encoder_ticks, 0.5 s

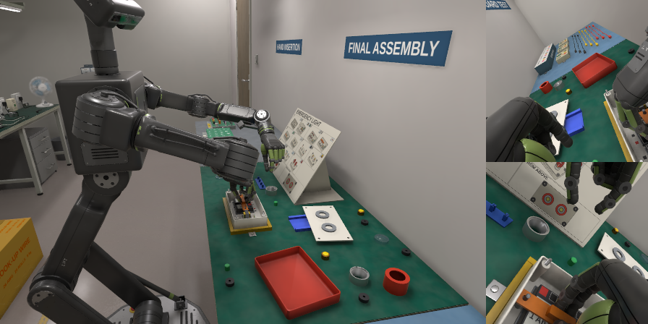R joints 71 10 -109 108 26 -88 111, 405 38 40, 6 1 -100, 100 -2 6, 6, tips 15 37 124, 24 58 125, 6 59 125, -10 43 56, -22 41 51. L joints 66 39 -75 75 124 -57 -65, 519 96 128, -7 -32 -95, -14 94 -30, 14, tips 15 -26 125, 15 -67 126, 6 -43 74, -10 -40 66, -22 -39 59. Torso joints 459. Base. Camera 234 -902 564, 17 91 -37, 98 -19 -1
2857,2162,812,3274,2342,1044,3308,6,15,37,124,24,58,125,6,59,125,-10,43,56,-22,41,51,2799,2492,1190,2898,3460,1397,1312,14,15,-26,125,15,-67,126,6,-43,74,-10,-40,66,-22,-39,59,459,0,0,2048

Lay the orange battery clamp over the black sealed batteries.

2858,2164,813,3275,2344,1045,3307,14,16,32,124,24,62,125,6,64,125,-10,43,56,-21,41,52,2818,2497,1159,2938,3410,1454,1411,14,15,-26,125,15,-67,126,6,-43,74,-10,-40,67,-21,-39,59,459,0,0,2048
